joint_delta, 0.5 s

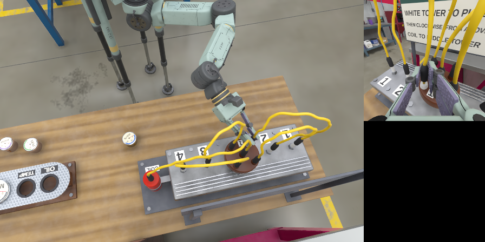R joints -48 100 75 101 140 68 -67, 944 -11 260, 94 8 -34, 9 -100 1, 17. Torso joints 568. Base. Camera 1036 -333 1022, -32 21 -92, 57 82 -1

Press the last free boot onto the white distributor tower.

R497479517514527497486484
